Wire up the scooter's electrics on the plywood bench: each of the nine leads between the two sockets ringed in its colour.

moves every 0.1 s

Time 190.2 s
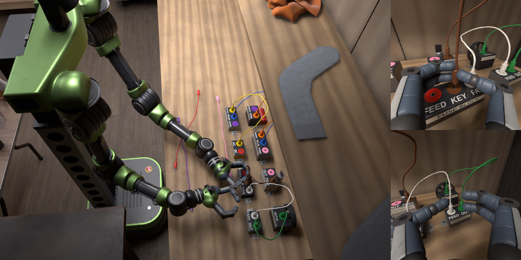C555 R537789359595502468468494406021t500480630i512518630m488518631e404793404 L553802396595502468468505405003t500510624i512491630m488489630e439778481

L501500501
hold
R499499500
hold
hold
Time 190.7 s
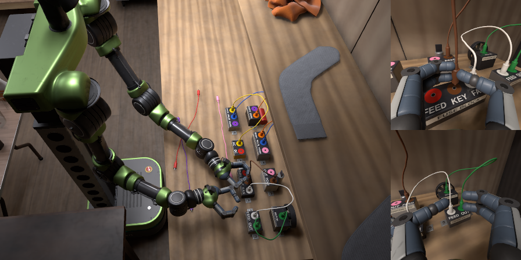C555 R537789359595502468468494406021t500480630i512518630m488518631e404793404 L553803396595503468468505405003t500510624i512491630m488489630e439777480

hold
L500502501
L501505501499500499500
L501507501
L501507501
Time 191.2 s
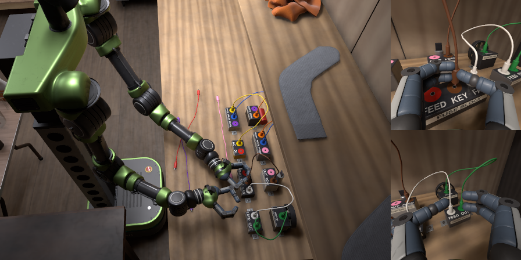C555 R537789359595502468468494406021t500480630i512518630m488518631e404793404 L554804396595502468468505405003t500510624i512491630m488489630e440777480

L501506501
L501506501
L500507501
L499509501
L498512502
